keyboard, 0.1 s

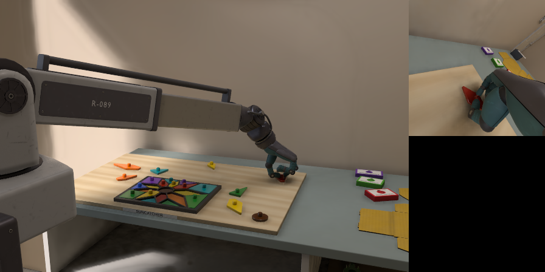R 242 475 1339, 0 100 0, 99 0 13, 0, tips 18 35 103, 19 59 103, 7 34 81, -8 30 73, -17 31 65. Base. Camera 489, 0 24 97, 100 0 0

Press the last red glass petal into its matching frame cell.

> r2 ring 0 -1 -2
